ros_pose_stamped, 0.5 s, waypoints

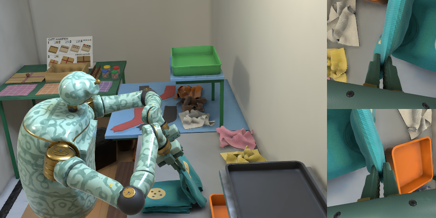R 530 -110 193, 50 15 -85, 86 0 51, 8. L 526 14 188, 51 -12 -85, -86 -7 -50, 7. Base. Camera 494 -1424 1027, -2 92 -40, 100 0 -5
right_pose: {position: {x: 0.5303, y: -0.1105, z: 0.1933}, orientation: {x: 0.668, y: 0.693, z: 0.237, w: 0.132}}
right_gripper: {position: 0.0079}
left_pose: {position: {x: 0.5262, y: 0.0141, z: 0.1883}, orientation: {x: -0.691, y: 0.669, z: -0.234, w: 0.138}}
left_gripper: {position: 0.0071}
base: {forward: 0.0000, left: 0.0000, turn_left: 0.000}

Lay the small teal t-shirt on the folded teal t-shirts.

right_pose: {position: {x: 0.4185, y: -0.1157, z: 0.1136}, orientation: {x: 0.672, y: 0.700, z: 0.215, w: 0.111}}
right_gripper: {position: 0.0075}
left_pose: {position: {x: 0.4142, y: 0.0086, z: 0.1098}, orientation: {x: -0.699, y: 0.674, z: -0.208, w: 0.117}}
left_gripper: {position: 0.0044}
